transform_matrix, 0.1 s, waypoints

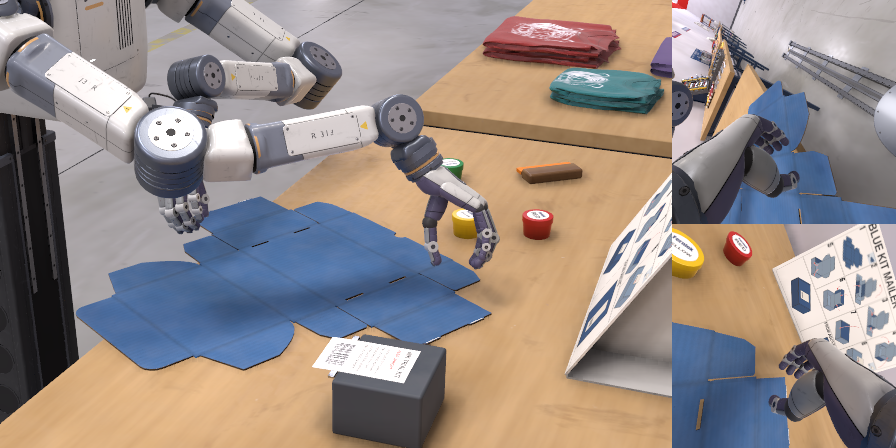R 722 -28 865, 7 -29 -95, 89 45 -7, 41, tips 15 19 124, 21 75 125, 4 75 125, -12 76 122, -27 78 109. L 292 -50 865, 29 5 -96, 8 99 7, 42, tips 15 -19 124, 21 -76 125, 4 -75 126, -12 -76 122, -28 -78 109. Base. Camera 1137 -1439 1571, -36 84 -41, 92 39 0
right matrix: -0.449 0.891 0.070 0.722 0.845 0.449 -0.292 -0.028 -0.291 -0.072 -0.954 0.865; gripper: 0.041; thumb: 0.015 0.019 0.124; index: 0.021 0.075 0.125; middle: 0.004 0.075 0.125; ring: -0.012 0.076 0.122; little: -0.027 0.078 0.109
left matrix: -0.953 0.082 0.292 0.292 0.100 0.994 0.046 -0.050 -0.286 0.073 -0.955 0.865; gripper: 0.042; thumb: 0.015 -0.019 0.124; index: 0.021 -0.076 0.125; middle: 0.004 -0.075 0.126; ring: -0.012 -0.076 0.122; little: -0.028 -0.078 0.109
base: 0.000 0.000 0.000

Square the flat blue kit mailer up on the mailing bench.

right matrix: -0.450 0.890 0.072 0.720 0.844 0.450 -0.292 -0.025 -0.292 -0.071 -0.954 0.840; gripper: 0.042; middle: 0.004 0.075 0.126
left matrix: -0.953 0.082 0.291 0.296 0.099 0.994 0.045 -0.048 -0.286 0.072 -0.955 0.841; index: 0.021 -0.075 0.125; middle: 0.004 -0.076 0.125
base: 0.000 0.000 0.001
